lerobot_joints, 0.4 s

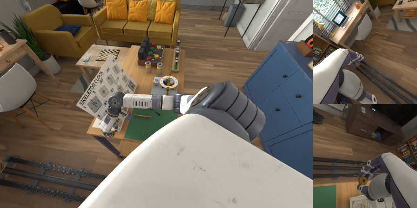R joints 23 32 -41 94 69 -69 -57, 456 -113 68, 0 0 -100, 5 100 0, 13, tips 15 32 124, 23 61 125, 6 61 125, -10 43 56, -22 42 51. L joints 95 43 -68 113 68 -97 64, 540 151 492, 0 0 -100, -100 0 0, 96, tips 15 12 123, 21 -106 124, 4 -106 125, -13 -107 122, -28 -104 102. Torso joints 837. Base. Head -52 55. Camera 95 -56 737, 36 -45 -82, -78 -62 0
{"right_j1.pos": 22.8, "right_j2.pos": 32.1, "right_j3.pos": -40.5, "right_j4.pos": 93.7, "right_j5.pos": 68.8, "right_j6.pos": -69.3, "right_j7.pos": -56.8, "right_grip.pos": 14, "right_thumb_x.pos": 15.1, "right_thumb_y.pos": 32.3, "right_thumb_z.pos": 124.2, "right_index_x.pos": 23.5, "right_index_y.pos": 60.6, "right_index_z.pos": 125.2, "right_middle_x.pos": 5.8, "right_middle_y.pos": 60.7, "right_middle_z.pos": 125.3, "right_ring_x.pos": -10.5, "right_ring_y.pos": 42.9, "right_ring_z.pos": 55.7, "right_little_x.pos": -22.0, "right_little_y.pos": 42.1, "right_little_z.pos": 50.9, "left_j1.pos": 94.6, "left_j2.pos": 43.0, "left_j3.pos": -68.1, "left_j4.pos": 112.7, "left_j5.pos": 68.1, "left_j6.pos": -97.5, "left_j7.pos": 63.8, "left_grip.pos": 100, "left_thumb_x.pos": 15.1, "left_thumb_y.pos": 12.0, "left_thumb_z.pos": 123.1, "left_index_x.pos": 21.1, "left_index_y.pos": -105.6, "left_index_z.pos": 124.2, "left_middle_x.pos": 4.0, "left_middle_y.pos": -106.2, "left_middle_z.pos": 125.3, "left_ring_x.pos": -12.5, "left_ring_y.pos": -106.9, "left_ring_z.pos": 121.5, "left_little_x.pos": -28.1, "left_little_y.pos": -104.4, "left_little_z.pos": 102.2, "t1.pos": 836.6, "forward.pos": 0.0, "left.pos": 0.0, "turn_left.pos": 0.0, "pan.pos": -51.6, "tilt.pos": 54.9}

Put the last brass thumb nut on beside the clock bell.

{"right_j1.pos": 19.6, "right_j2.pos": 42.1, "right_j3.pos": -30.9, "right_j4.pos": 100.9, "right_j5.pos": 73.4, "right_j6.pos": -70.5, "right_j7.pos": -50.4, "right_grip.pos": 1, "right_thumb_x.pos": 16.2, "right_thumb_y.pos": 43.3, "right_thumb_z.pos": 121.2, "right_index_x.pos": 22.5, "right_index_y.pos": 54.8, "right_index_z.pos": 123.3, "right_middle_x.pos": 6.4, "right_middle_y.pos": 56.4, "right_middle_z.pos": 123.5, "right_ring_x.pos": -10.7, "right_ring_y.pos": 43.3, "right_ring_z.pos": 55.5, "right_little_x.pos": -21.5, "right_little_y.pos": 42.1, "right_little_z.pos": 50.9, "left_j1.pos": 94.7, "left_j2.pos": 42.9, "left_j3.pos": -68.0, "left_j4.pos": 112.6, "left_j5.pos": 68.2, "left_j6.pos": -97.5, "left_j7.pos": 63.7, "left_grip.pos": 100, "left_thumb_x.pos": 15.1, "left_thumb_y.pos": 12.0, "left_thumb_z.pos": 123.1, "left_index_x.pos": 21.1, "left_index_y.pos": -105.6, "left_index_z.pos": 124.2, "left_middle_x.pos": 4.0, "left_middle_y.pos": -106.2, "left_middle_z.pos": 125.3, "left_ring_x.pos": -12.5, "left_ring_y.pos": -106.9, "left_ring_z.pos": 121.5, "left_little_x.pos": -28.1, "left_little_y.pos": -104.4, "left_little_z.pos": 102.2, "t1.pos": 835.9, "forward.pos": 0.0, "left.pos": 0.0, "turn_left.pos": 0.0, "pan.pos": -51.6, "tilt.pos": 54.9}
